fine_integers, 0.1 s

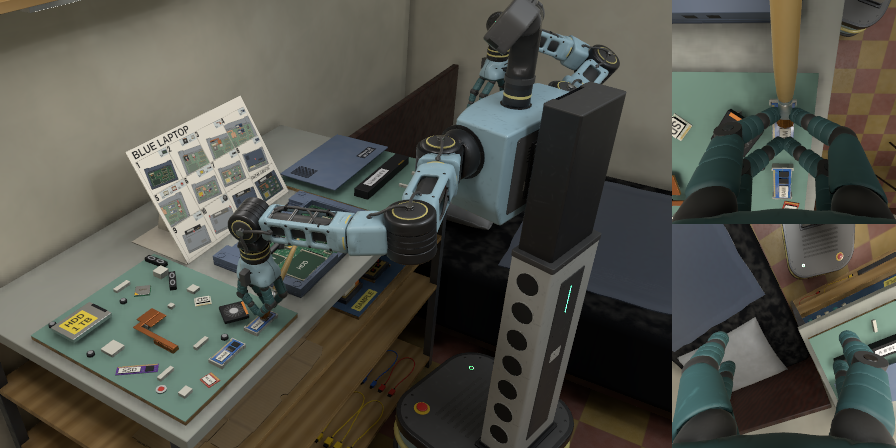R 300 -291 1043, 0 0 -100, 20 98 0, 112, tips 19 -66 131, 19 66 131, -19 66 131, -19 -66 131. L 205 614 876, 3 -8 -100, -97 -26 -1, 6, tips 19 12 130, 19 -10 131, -19 -5 130, -19 5 129. Base. Camera -671 1227 1740, 62 -58 -53, -69 -73 0
29985,-29124,104308,3119,31255,1,11170,1856,-6588,13114,1857,6572,13121,-1857,6571,13121,-1857,-6573,13120,20484,61366,87629,24494,-18837,1142,607,1853,1207,13026,1857,-1020,13145,-1857,-529,12951,-1857,536,12936,0,0,0

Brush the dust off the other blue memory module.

29992,-29075,104321,3120,31257,-2,11170,1855,-6583,13116,1857,6567,13122,-1857,6567,13122,-1857,-6567,13122,20229,63287,87475,24502,-18842,1106,0,1856,-81,12457,1857,1071,12050,-1857,1014,12091,-1857,-992,12089,-11,8,-1
